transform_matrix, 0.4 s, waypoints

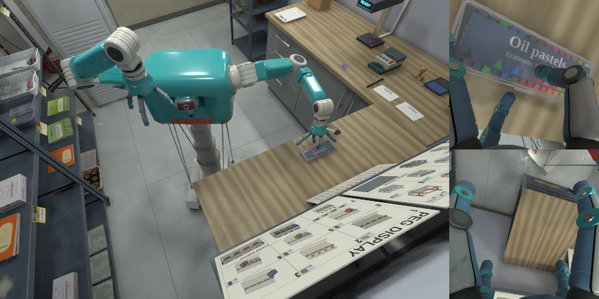R 352 -24 502, 0 0 -100, 0 100 0, 126, tips 0 -73 123, 72 0 123, 0 72 123, -72 0 123. L 168 641 34, 29 4 -96, 95 14 30, 37, tips 0 25 123, 93 0 111, 0 -25 123, -96 0 108. Base. Camera 873 300 1027, -55 -11 -83, -7 99 -8
right matrix: -1.000 -0.001 -0.002 0.352 -0.001 1.000 0.001 -0.024 0.002 0.001 -1.000 0.502; gripper: 0.126; thumb: 0.000 -0.073 0.123; index: 0.072 0.000 0.123; middle: 0.000 0.072 0.123; ring: -0.072 0.000 0.123
left matrix: -0.144 0.945 0.292 0.168 0.990 0.137 0.045 0.641 0.002 0.296 -0.955 0.034; gripper: 0.037; thumb: 0.000 0.025 0.123; index: 0.093 0.000 0.111; middle: 0.000 -0.025 0.123; ring: -0.096 0.000 0.108
base: 0.000 0.000 0.000

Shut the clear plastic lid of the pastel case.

left matrix: -0.145 0.972 0.186 0.164 0.989 0.143 0.025 0.642 -0.003 0.187 -0.982 0.026; gripper: 0.036; index: 0.096 0.000 0.109
